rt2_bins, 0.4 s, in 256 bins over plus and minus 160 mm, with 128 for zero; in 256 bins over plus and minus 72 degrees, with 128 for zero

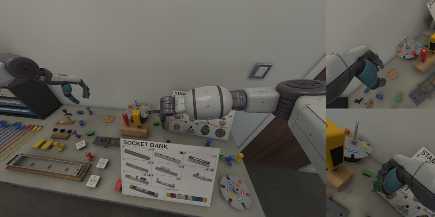R 693 -1 899, -2 1 -100, 100 1 -2, 15, tips 21 39 153, 34 77 154, 9 74 154. L 697 470 1087, 0 0 -100, -95 32 0, 36, tips 21 -30 153, 34 -86 154, 9 -86 154. Base. Head 0 42. Camera 194 0 1460, 74 0 -67, 0 -100 0

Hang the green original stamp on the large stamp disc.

0 186 171 128 129 128 109 254 128 128 128 128 128 128 128 128 128 128 128 128 128 128 128 180 128 128 128 128 128 128 128 128 128 128 128 128 128 128
